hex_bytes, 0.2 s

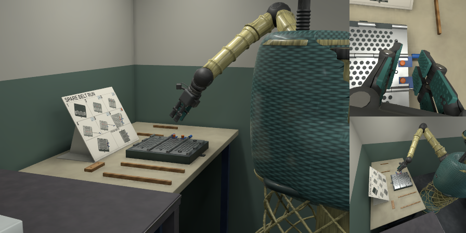R 14 347 1898, -49 80 35, 59 0 81, 30. Base. Camera 1348, 0 18 98, 100 0 0

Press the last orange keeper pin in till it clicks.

8378006E8800800800BC1800800800
